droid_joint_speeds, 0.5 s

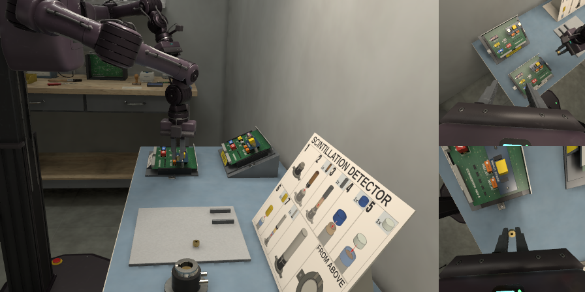R joints 74 35 -97 91 -73 -13 -114, 466 -149 903, 0 0 -100, 98 -21 0, 14. L joints 95 75 -86 127 -67 0 -78, 469 210 1139, 38 -32 -87, -65 -76 0, 60. Torso joints 843. Base. Camera 439 -1280 1321, 14 94 -32, 99 -13 4

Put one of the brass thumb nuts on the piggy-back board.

[0.02, -0.74, -0.07, -0.50, -0.01, 0.05, 0.02, 1.00, 0.00, 0.00, 0.00, 0.00, 0.00, 0.00, 0.00, 0.46, 0.000, 0.000, 0.000, 0.000]
